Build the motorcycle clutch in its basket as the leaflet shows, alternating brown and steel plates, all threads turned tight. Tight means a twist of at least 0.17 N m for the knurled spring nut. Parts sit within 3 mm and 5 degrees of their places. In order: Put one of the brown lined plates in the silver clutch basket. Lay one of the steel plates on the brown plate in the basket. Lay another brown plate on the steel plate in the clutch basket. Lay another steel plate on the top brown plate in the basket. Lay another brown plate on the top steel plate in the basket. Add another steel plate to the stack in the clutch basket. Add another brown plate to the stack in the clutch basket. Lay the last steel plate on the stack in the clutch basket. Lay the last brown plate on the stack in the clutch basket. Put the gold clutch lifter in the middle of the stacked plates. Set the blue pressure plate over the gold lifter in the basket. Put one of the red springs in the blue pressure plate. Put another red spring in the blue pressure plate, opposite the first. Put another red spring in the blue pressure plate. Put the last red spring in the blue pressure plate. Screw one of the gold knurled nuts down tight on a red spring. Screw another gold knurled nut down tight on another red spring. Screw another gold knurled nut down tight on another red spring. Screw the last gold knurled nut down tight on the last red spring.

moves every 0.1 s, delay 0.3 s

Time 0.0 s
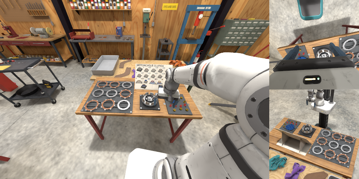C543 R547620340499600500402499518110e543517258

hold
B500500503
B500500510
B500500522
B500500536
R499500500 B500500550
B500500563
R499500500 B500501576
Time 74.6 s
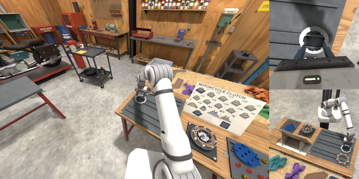C543 R515672410500600500407500538061e529559336

R500518499
R500518499
R500515499
R500512499
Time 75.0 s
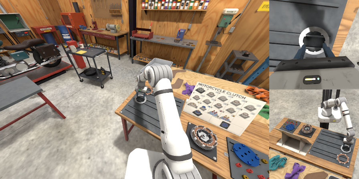C543 R515676409500600500407500538061e529562338

R500507500
hold
hold
hold
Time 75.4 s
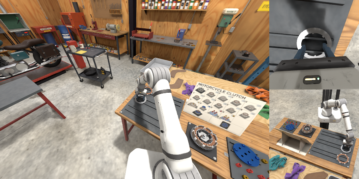C543 R515682409500600500408500538061e528564339

hold
R500500499501501500511
hold
R500499500500500500500
hold
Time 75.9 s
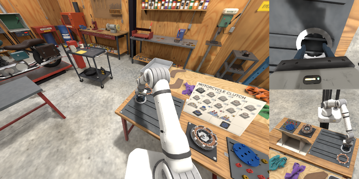C543 R515682409500600500408500539064e528564339

hold
hold
hold
hold
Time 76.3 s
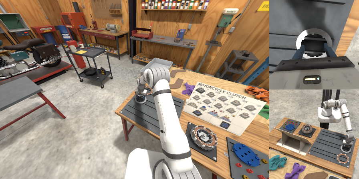C543 R515682409500600500408500539069e528564339

R502491498
R505482495
R516477485
R527480475500501500500
R536483469500502500500
R538486466500502500500
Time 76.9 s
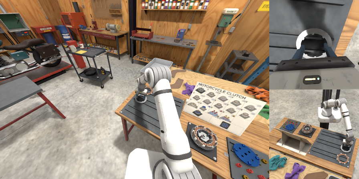C543 R518676407500600500408500538069e530559336

R539488465500502500500
R539488465499502500500
R539488465499502499500
R538488465500502499500
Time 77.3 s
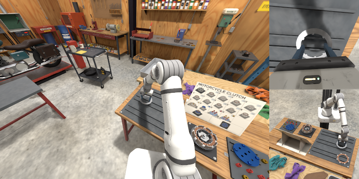C543 R531671395500600501409499541069e538547326

R538488465500502500500
R539487465
R539488465499502500500
R538488465
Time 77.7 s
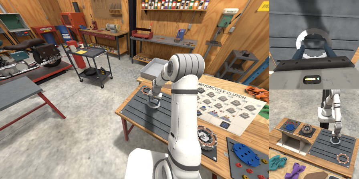C543 R550666378500600501410499544069e547538316

R538488465500502499500
R539487465500502499500
R539487465499502500500
R539488466499502500500
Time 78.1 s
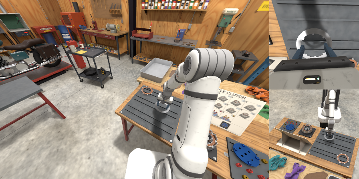C543 R564661365500600501411499545069e554531305

R539489466
R539490465500502499500
R539492464499502500500
R540494464499502500500
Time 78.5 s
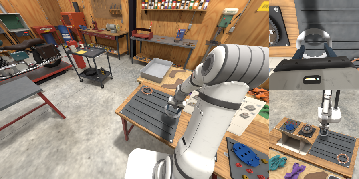C543 R580656351500600501412499548069e559526294

R540497465499502500500
R540498465500502499500
R540500465500502499500
R540501465
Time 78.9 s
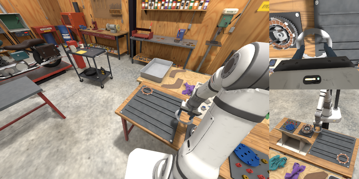C543 R597654336499600500414499550069e564524285

R539502466499502500500
R536501468
R528501475
R520500484500501499500
